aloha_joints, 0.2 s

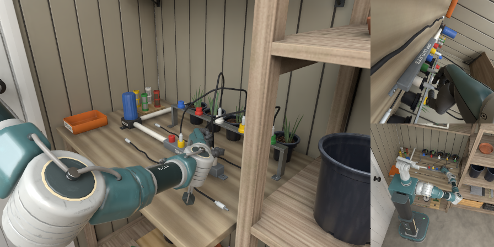R joints 21 54 -42 82 -19 23 -10, 626 -250 84, 96 4 -26, -3 100 2, 7, tips 17 31 106, 18 63 108, 6 43 74, -10 40 66, -22 39 59. Torso joints 750. Base. Camera 113 -748 480, 57 71 -41, 78 -63 -2
[0.375, 0.940, -0.740, 1.431, -0.325, 0.402, -0.172, 0.07, 0.017, 0.031, 0.106, 0.018, 0.063, 0.108, 0.006, 0.043, 0.074, -0.010, 0.040, 0.066, -0.022, 0.039, 0.059, 0.750, 0.000, 0.000, 0.000]

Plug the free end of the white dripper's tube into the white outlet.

[0.358, 0.948, -0.729, 1.444, -0.320, 0.401, -0.177, 0.00, 0.018, 0.036, 0.106, 0.019, 0.058, 0.108, 0.006, 0.043, 0.074, -0.010, 0.040, 0.066, -0.021, 0.039, 0.059, 0.750, 0.000, 0.000, 0.000]
